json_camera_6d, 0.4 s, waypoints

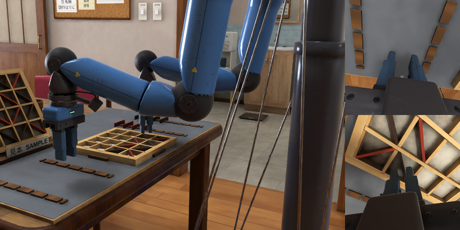R -89 47 1300, -2 97 23, -96 4 -26, 14. L -265 95 967, -2 97 23, 47 -20 86, 26. Base. Camera 1120, 1 -97 -23
{"right": {"position": [-0.089, 0.047, 1.300], "rotation": [0.266, 0.230, -0.936, -0.964, 0.043, -0.263], "gripper": 0.014}, "left": {"position": [-0.265, 0.095, 0.967], "rotation": [-0.883, -0.122, 0.452, 0.468, -0.196, 0.862], "gripper": 0.026}, "base": [0.000, 0.000, 0.000]}

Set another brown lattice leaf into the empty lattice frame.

{"right": {"position": [-0.073, 0.020, 1.376], "rotation": [0.040, 0.228, -0.973, -0.999, -0.005, -0.042], "gripper": 0.025}, "left": {"position": [-0.265, 0.095, 0.967], "rotation": [-0.883, -0.122, 0.452, 0.468, -0.196, 0.862], "gripper": 0.026}, "base": [0.000, 0.000, 0.000]}
